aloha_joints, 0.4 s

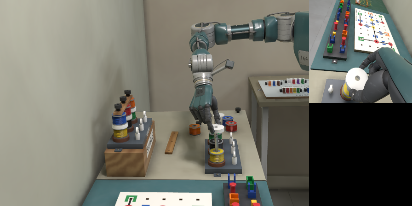R joints 88 33 -98 94 88 -39 29, 559 58 152, -20 27 -94, 78 62 1, 31, tips 15 15 124, 15 77 125, 6 45 63, -10 42 56, -22 42 51. Torso joints 701. Base. Camera 1220 1091 620, -38 -87 -30, -91 42 -6
[1.528, 0.581, -1.717, 1.649, 1.530, -0.679, 0.509, 0.32, 0.015, 0.015, 0.124, 0.015, 0.077, 0.125, 0.006, 0.045, 0.063, -0.010, 0.042, 0.056, -0.022, 0.042, 0.051, 0.701, 0.000, 0.000, 0.000]

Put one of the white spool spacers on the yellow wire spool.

[1.525, 0.575, -1.752, 1.644, 1.524, -0.643, 0.512, 0.16, 0.016, 0.028, 0.123, 0.016, 0.064, 0.124, 0.006, 0.045, 0.063, -0.010, 0.042, 0.056, -0.021, 0.041, 0.052, 0.699, 0.000, 0.000, 0.000]
